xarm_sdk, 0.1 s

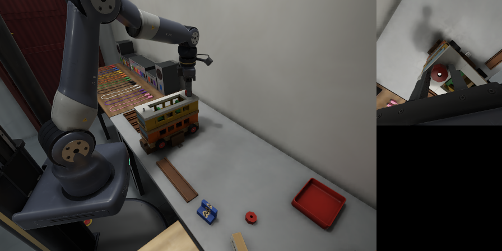R 449 300 212, 0 0 -100, -5 -100 0, 41. Base. Camera 337 -426 594, 12 78 -62, 99 -16 -2
arm.set_servo_cartesian([449.2, 300.2, 211.8, -180.0, 0.1, -2.7])
arm.set_gripper_position(317)
base.move(0.0, 0.0, 0.0)

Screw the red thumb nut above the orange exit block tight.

arm.set_servo_cartesian([449.1, 300.1, 211.7, -180.0, 0.1, -3.3])
arm.set_gripper_position(352)
